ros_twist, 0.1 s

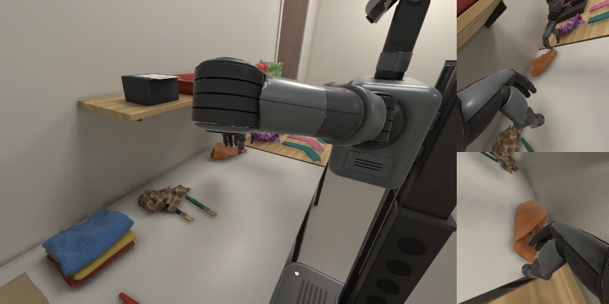R 606 -362 831, 2 2 -100, 68 74 3, 43, tips 17 17 124, 26 76 125, 6 76 124, -15 76 121. L 457 47 992, 0 0 -100, -76 65 0, 51, tips 17 -13 124, 27 -80 125, 6 -81 125, -16 -80 121. Base. Camera 112 689 1317, 46 -77 -43, -85 -52 2

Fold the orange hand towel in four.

right_twist: {linear: {x: 0.047, y: 0.021, z: -0.029}, angular: {x: 0.04, y: -0.07, z: -0.14}}
right_gripper: {position: 0.038}
right_thumb: {thumb_x: 0.000, thumb_y: 0.010, thumb_z: -0.005}
right_index: {index_x: -0.001, index_y: -0.014, index_z: -0.005}
right_middle: {middle_x: 0.000, middle_y: -0.016, middle_z: 0.000}
right_ring: {ring_x: 0.000, ring_y: 0.000, ring_z: 0.000}
left_twist: {linear: {x: 0.000, y: 0.000, z: 0.000}, angular: {x: 0.00, y: 0.00, z: 0.00}}
left_gripper: {position: 0.051}
left_thumb: {thumb_x: 0.000, thumb_y: 0.000, thumb_z: 0.000}
left_index: {index_x: 0.000, index_y: 0.000, index_z: 0.000}
left_middle: {middle_x: 0.000, middle_y: 0.000, middle_z: 0.000}
left_ring: {ring_x: 0.000, ring_y: 0.000, ring_z: 0.000}
cmd_vel: {linear: {x: 0.000, y: 0.000}, angular: {z: 0.00}}
